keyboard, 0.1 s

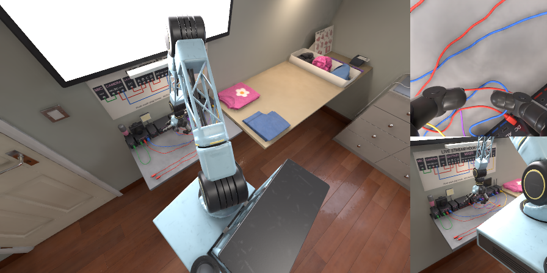R -183 901 694, -6 100 3, -97 -6 24, 29, tips 0 -27 158, 30 122 159, 0 25 160, -30 125 157. Base. Camera 994, 0 81 58, 100 0 0

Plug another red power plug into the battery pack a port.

> d23 f1 w6 e6
